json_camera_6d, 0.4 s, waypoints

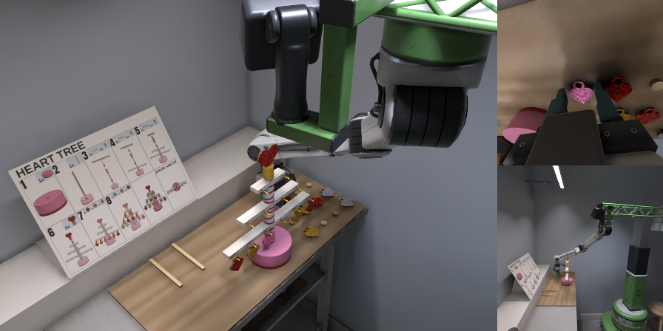R 77 131 1418, 5 91 41, 70 -33 64, 49. Base. Camera 962, -4 -81 -58
{"arm": {"position": [0.077, 0.131, 1.418], "rotation": [-0.716, -0.255, 0.650, 0.696, -0.330, 0.638], "gripper": 0.049}, "base": [0.000, 0.000, 0.000]}

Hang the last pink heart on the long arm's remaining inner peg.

{"arm": {"position": [0.078, 0.134, 1.419], "rotation": [-0.716, -0.256, 0.649, 0.696, -0.331, 0.637], "gripper": 0.038}, "base": [0.000, 0.000, 0.000]}
